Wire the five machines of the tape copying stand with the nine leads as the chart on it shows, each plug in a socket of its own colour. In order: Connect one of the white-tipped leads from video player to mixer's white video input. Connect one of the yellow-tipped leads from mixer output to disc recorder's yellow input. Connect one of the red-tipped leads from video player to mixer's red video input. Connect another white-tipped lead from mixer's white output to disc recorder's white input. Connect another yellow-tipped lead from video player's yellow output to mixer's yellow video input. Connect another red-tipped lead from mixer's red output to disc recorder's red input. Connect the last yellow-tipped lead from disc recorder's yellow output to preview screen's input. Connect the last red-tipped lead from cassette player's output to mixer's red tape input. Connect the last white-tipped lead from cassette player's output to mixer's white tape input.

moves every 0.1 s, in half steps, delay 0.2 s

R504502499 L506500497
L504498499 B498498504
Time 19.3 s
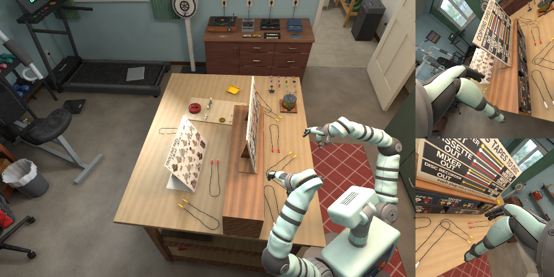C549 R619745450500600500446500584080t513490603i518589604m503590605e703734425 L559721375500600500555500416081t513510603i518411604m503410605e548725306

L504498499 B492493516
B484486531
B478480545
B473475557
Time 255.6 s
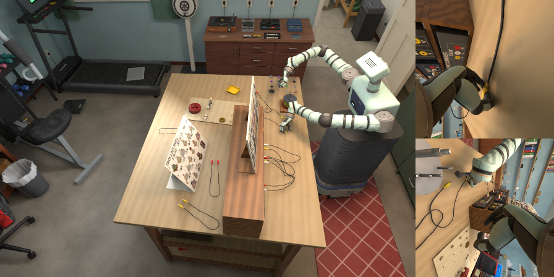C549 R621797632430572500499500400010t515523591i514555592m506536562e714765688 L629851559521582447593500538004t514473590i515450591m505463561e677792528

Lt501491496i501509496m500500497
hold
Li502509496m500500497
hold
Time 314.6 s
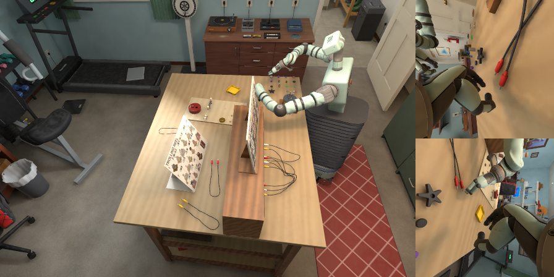C549 R619813694462577551420501440009t514524590i514555592m505537563e704787741 L593842667470582549415500447009t515476590i514445591m506463562e619801567

L504500499
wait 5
L504498501
hold
hold
L503504500
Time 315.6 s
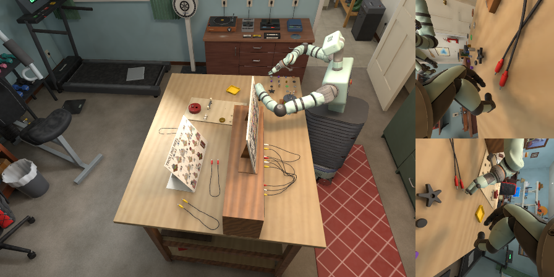C549 R619813694462577551420501440009t514524590i514555592m505537563e704787741 L593842667470582549415500447010t515476590i514445591m506463562e619801567

L503512500
L503522500
L503528500
L506530497
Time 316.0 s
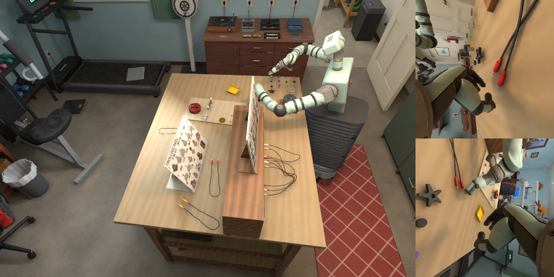C549 R619813694462577551420501440009t514524590i514555592m505537563e704787741 L593844667470582549415500447010t515476590i514445591m506463562e619801568

L509524494
L513516487
L516508482
L516504482
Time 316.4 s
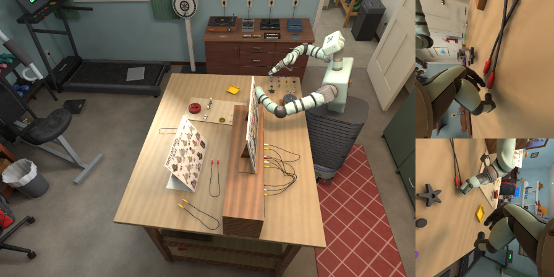C549 R619813694462577551420501440009t514524590i514555592m505537563e704787741 L593850666470582549415500447010t515476590i514445591m506463562e620805568

L513502482
L510502487
L509502492
hold
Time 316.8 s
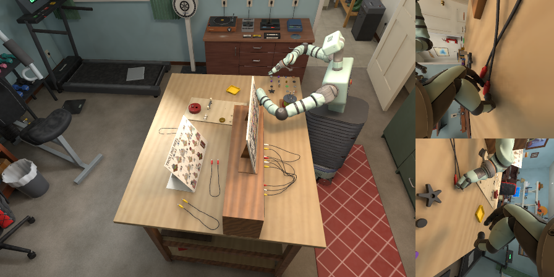C549 R619813694462577551420501440009t514524590i514555592m505537563e704787741 L596851662470582549415500447010t515476590i514445591m506463562e621806563

hold
hold
hold
L504502499
hold
